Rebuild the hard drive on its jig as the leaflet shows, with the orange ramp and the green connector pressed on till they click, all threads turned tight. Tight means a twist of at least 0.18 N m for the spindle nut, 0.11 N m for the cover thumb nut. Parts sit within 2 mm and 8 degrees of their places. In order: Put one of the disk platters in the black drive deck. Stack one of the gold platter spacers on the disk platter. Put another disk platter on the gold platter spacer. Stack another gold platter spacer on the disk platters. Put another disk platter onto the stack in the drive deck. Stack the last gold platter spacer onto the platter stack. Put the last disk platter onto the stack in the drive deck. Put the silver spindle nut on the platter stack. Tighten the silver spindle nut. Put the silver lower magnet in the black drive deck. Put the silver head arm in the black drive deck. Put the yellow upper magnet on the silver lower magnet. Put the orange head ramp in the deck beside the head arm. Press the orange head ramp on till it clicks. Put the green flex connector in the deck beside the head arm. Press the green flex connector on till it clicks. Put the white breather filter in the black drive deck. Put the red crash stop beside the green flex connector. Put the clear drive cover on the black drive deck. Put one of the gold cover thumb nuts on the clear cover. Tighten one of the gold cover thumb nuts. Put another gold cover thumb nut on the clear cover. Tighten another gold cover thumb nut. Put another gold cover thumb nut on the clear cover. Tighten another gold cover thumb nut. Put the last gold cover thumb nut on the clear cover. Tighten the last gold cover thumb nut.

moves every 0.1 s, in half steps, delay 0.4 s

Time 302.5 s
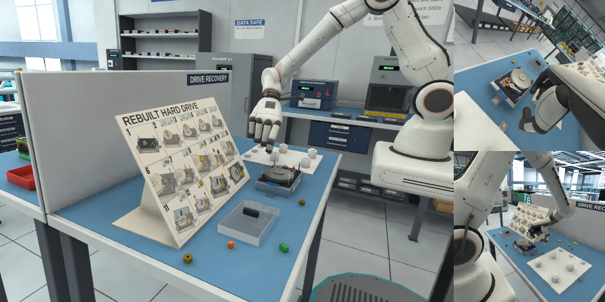C518 R537578482493599492479491403025t524534655i524599656m509562605r486557594l469556585e614450487

R437516574510514518500
R437516574510514518500
R436518573513516517500
R437520571513516517500
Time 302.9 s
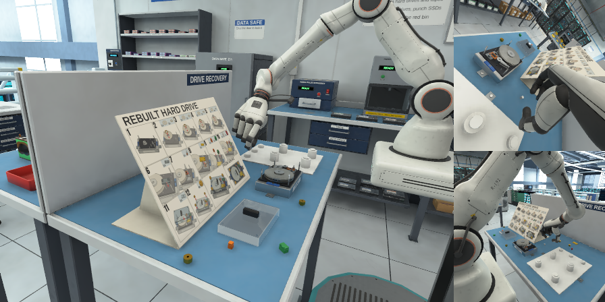C518 R521581499482598499469493405025t524534655i524599656m509562605r486557594l469556585e610455493

R436520573513516517500
R437522571513514517500
R439522568513514517500
R447520559512512515500
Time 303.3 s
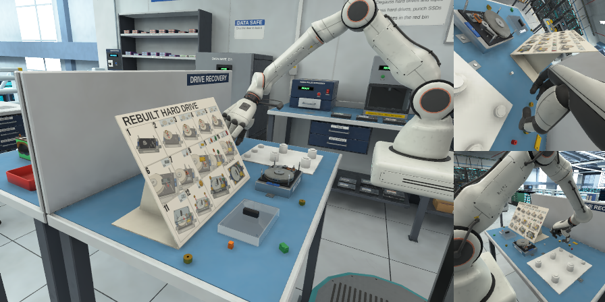C518 R506585515471595508459495409025t524534655i524599656m509562605r486557594l469556585e605461499

R457516546510510511500
R467514538508510510500
R480510525
R492504509504502505500
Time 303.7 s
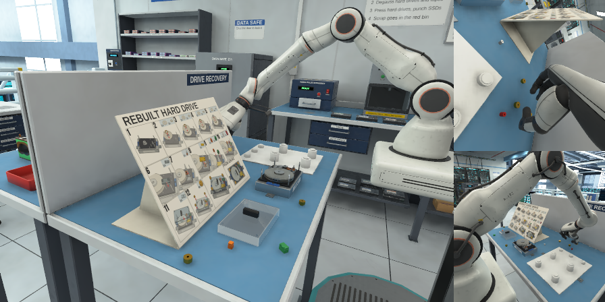C518 R491590531463591519450497413025t524534655i524599656m509562605r486557594l469556585e599470504

hold
hold
hold
hold
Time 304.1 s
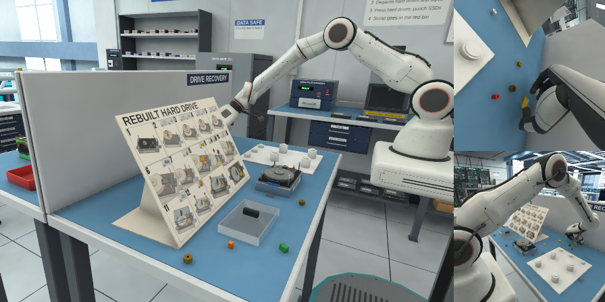C518 R483593540459588525445499417025t524534655i524599656m509562605r486557594l469556585e596476507

R496510502
R495520504
R496522502
R500512500
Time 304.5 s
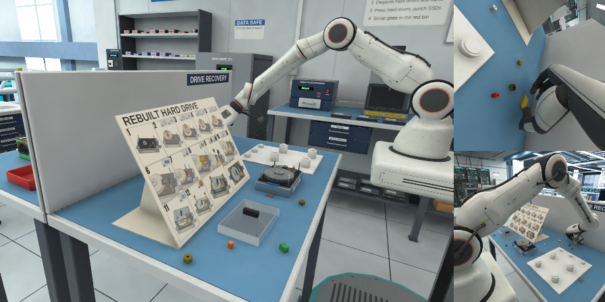C518 R483593540458587527444499417025t524534655i524599656m509562605r486557594l469556585e596476507

R503504499
hold
hold
Rt501501500
